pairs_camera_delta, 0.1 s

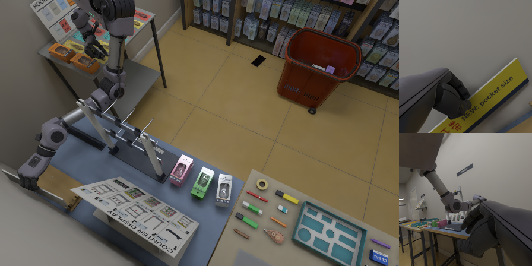R -516 -420 1294, 74 65 17, -24 49 -84, 22, tips 15 28 124, 22 66 125, 5 65 126, -11 40 66, -27 37 59. L -665 202 953, -24 82 52, 41 -40 82, 0, tips 15 -41 123, 21 -55 126, 5 -54 125, -11 -54 121, -30 -55 109. Base. Camera 1072, -1 -48 -88

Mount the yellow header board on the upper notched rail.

R: position x=+0 y=+0 z=+0 thumb thumb_x=+0 thumb_y=+0 thumb_z=+0 index index_x=+0 index_y=+0 index_z=+0 middle middle_x=+0 middle_y=+0 middle_z=+0 ring ring_x=+0 ring_y=+0 ring_z=+0 little little_x=+0 little_y=+0 little_z=+0 | L: position x=+2 y=-17 z=-23 rotation rx=+0.5 ry=+0.4 rz=-0.2 thumb thumb_x=+5 thumb_y=-33 thumb_z=-18 index index_x=-2 index_y=+22 index_z=-11 middle middle_x=+0 middle_y=+10 middle_z=-6 ring ring_x=+0 ring_y=+3 ring_z=-1 little little_x=+0 little_y=+2 little_z=+0
